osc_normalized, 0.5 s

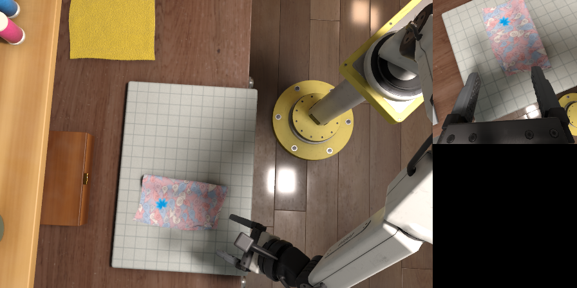R 570 20 135, 34 -69 -64, -89 -45 0, 60. Camera 533 -66 896, -8 -8 -99, -74 67 1

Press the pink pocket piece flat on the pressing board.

[0.108, -0.127, -0.299, 0.032, -0.072, 0.400, -0.26]
